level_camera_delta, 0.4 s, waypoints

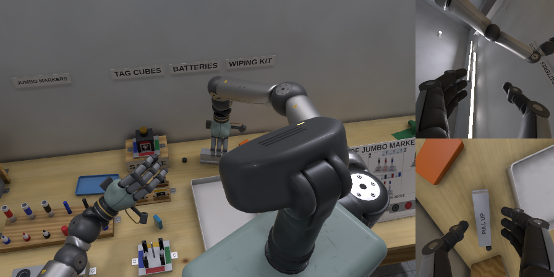R 57 983 930, -1 100 -9, -11 -9 -99, 60, tips 0 -40 145, 23 38 146, 0 38 147, -23 38 147. L -128 639 552, 72 -45 53, -22 57 79, 66, tips 0 43 145, 23 -41 147, 0 -41 147, -23 -41 147. Base. Camera 1071, 1 71 71, 100 -1 0

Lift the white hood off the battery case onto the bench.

R497540503500501500485t500508500i500492500m500492500r500492500 L500500499500500500501t500500501i500500500m500500500r500500500 B500500500
